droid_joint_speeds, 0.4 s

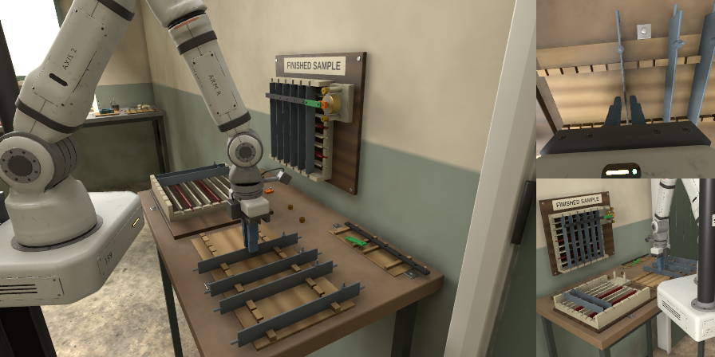R joints -4 29 130 0 20 -23, 457 25 30, 1 0 -100, 45 -89 0, 15. Torso joints 518. Base. Camera 493 -622 423, 1 94 -34, 100 -2 -3

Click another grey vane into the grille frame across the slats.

[0.00, 0.11, -0.01, 0.00, -0.10, 0.00, 0.86, 0.000, 0.000, 0.000, 0.000]
